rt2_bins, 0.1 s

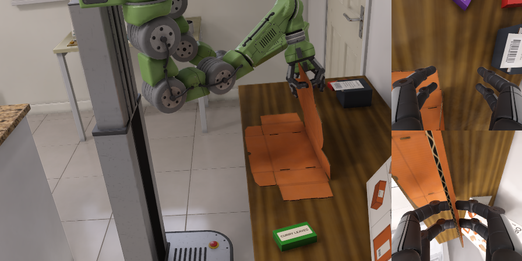R 520 -23 252, 23 -28 -93, 96 -8 26, 0, tips 19 -12 128, 18 4 129, -18 10 129, -18 -6 129. L 573 300 94, 17 1 -98, 98 3 17, 79, tips 19 47 147, 18 -48 146, -18 -48 146, -18 48 146. Base. Camera 294 -1319 849, -10 87 -49, 99 6 -11

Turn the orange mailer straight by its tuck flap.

0 128 128 128 128 128 128 255 128 128 128 128 128 128 128 128 128 128 128 128 133 122 122 128 128 128 95 128 128 128 128 128 128 128 128 128 128 128 128 128 128 128
